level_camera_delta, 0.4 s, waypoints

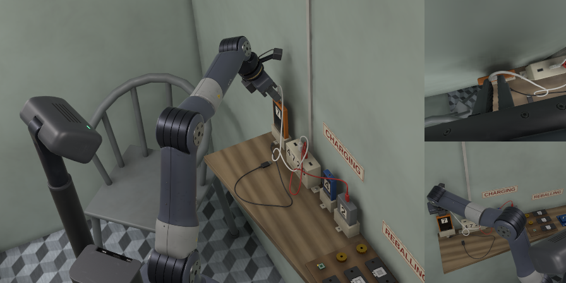R 38 1290 1565, 44 88 18, 40 0 -92, 11. Base. Camera 1475, -7 68 73, 99 11 0

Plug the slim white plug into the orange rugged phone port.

R500504500496500508489 B500500500
